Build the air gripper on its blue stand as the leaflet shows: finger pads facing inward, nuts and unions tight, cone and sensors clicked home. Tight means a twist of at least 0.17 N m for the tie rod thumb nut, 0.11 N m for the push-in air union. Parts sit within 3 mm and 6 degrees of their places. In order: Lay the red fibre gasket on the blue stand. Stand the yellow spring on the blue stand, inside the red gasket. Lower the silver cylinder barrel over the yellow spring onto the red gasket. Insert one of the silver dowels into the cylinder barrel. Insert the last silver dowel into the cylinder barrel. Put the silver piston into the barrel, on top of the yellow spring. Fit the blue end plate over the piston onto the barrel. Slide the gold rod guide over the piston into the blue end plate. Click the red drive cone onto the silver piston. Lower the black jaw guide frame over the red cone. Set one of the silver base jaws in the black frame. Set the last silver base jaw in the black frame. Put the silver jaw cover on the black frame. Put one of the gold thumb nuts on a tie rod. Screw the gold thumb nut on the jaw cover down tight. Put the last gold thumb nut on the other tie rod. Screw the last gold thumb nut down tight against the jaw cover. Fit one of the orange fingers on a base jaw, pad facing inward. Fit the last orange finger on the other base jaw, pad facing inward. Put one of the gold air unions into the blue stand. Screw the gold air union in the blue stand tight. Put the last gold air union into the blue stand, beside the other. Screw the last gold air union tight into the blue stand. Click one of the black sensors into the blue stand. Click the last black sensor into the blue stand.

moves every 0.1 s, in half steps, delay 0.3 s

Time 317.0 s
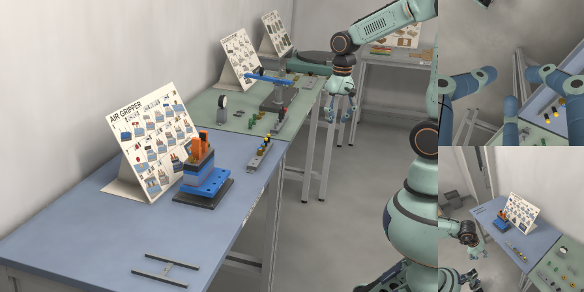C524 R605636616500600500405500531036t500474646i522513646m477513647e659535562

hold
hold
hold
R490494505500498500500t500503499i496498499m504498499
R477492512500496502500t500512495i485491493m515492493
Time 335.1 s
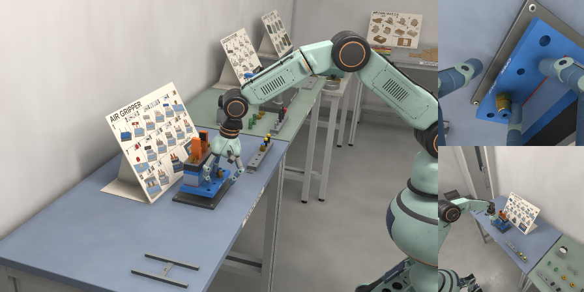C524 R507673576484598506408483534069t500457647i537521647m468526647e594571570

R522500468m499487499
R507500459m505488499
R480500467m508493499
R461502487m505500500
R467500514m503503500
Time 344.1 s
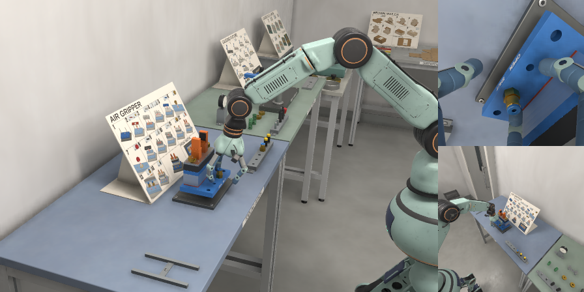C524 R510673577483598506407482534073t500457647i537521647m463530647e596569571

R468524470m514485494
R469526514m490511505
R487514539m484518507
R506504536m485515505
R516502525m486510503
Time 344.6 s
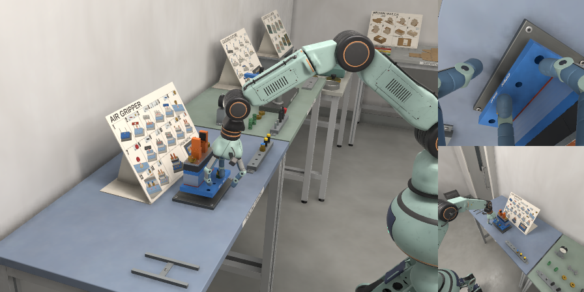C524 R507672570484599506408483534055t500457647i537521647m480503640e595570568

R523502516m483506503
R527502510m479503503
R530502502m475500503
R528496492m471497503
R521476485m470492502
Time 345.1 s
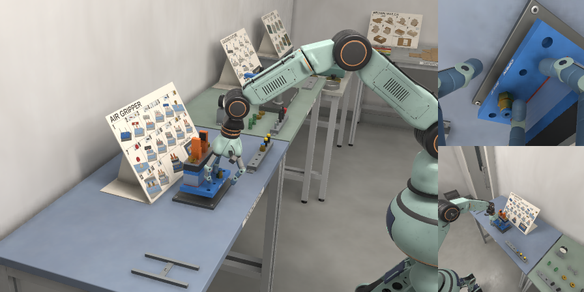C524 R509673576483598506407482533064t500457647i537521647m479526644e595570570

R513466483m471488502
R509478491m475487501
R502492498m498495500
Rm512499500
Rm514500500
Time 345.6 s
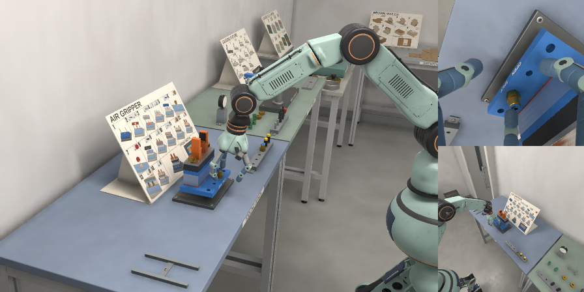C524 R513668572484598506407482534077t500457647i537521647m451524647e598566569

hold
Rm505500500
R485514489
R466530478
R466532496
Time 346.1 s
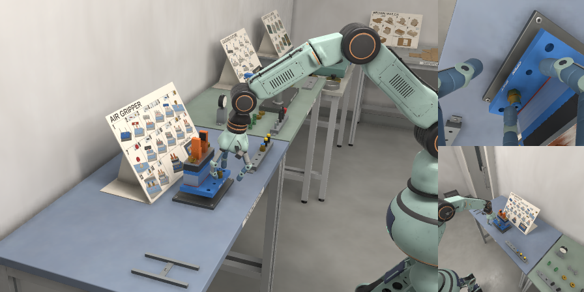C524 R513668572484599506408483535071t500457647i537521647m461522647e599565569

R478520528
R497508538
R512502531
R519500519m496498500
R525500508m496497500
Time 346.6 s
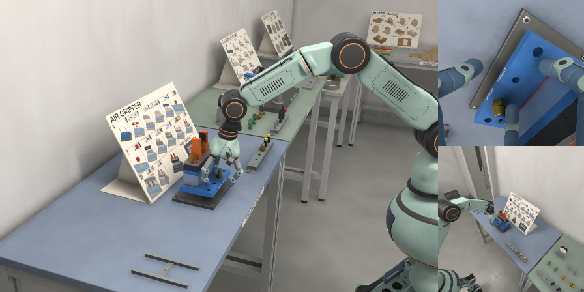C524 R506673573484599506408483534069t500457647i537521647m466523647e593572569

R528500498
R529498490m493492500
R525480480m492487500
R516462475m493482500
R498478468m496477499
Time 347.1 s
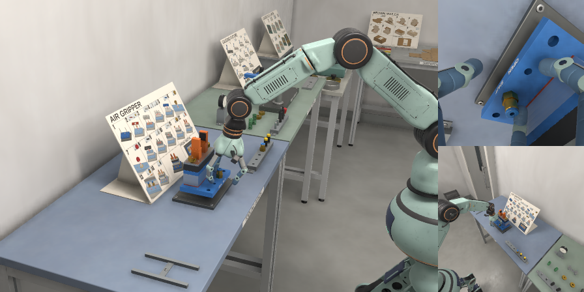C524 R510673576483598506407482533073t500457647i537521647m468535646e595569571

R474516468m499481499
R466528496m502497500
R476520530m503503501
R497508540m501503501
R512506533m496506502
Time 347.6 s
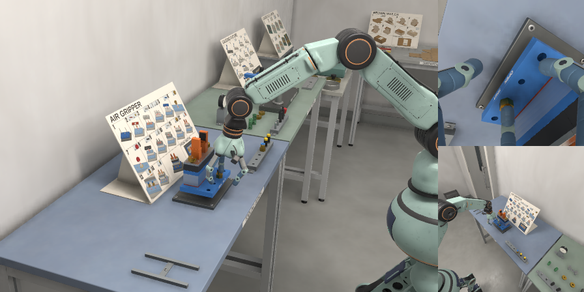C524 R508672569484599506408483534070t500457647i537521647m460517646e596569568

R519504521m491502502
R525504512m488503502
R528502504m483502502
R530500496m479498502
R525484486m477494502
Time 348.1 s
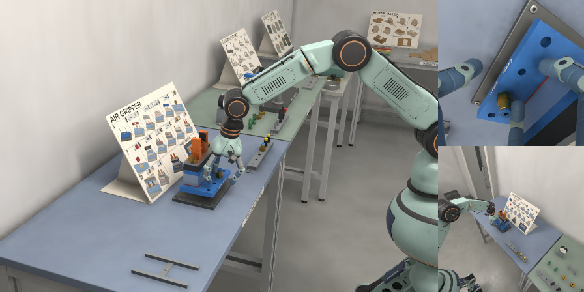C524 R508673576484598506407482534065t500457647i537521647m476526645e594571570

R517464481m476489502
R511466485m477488501
Rm483491500
Rm503496500
Rm510499500
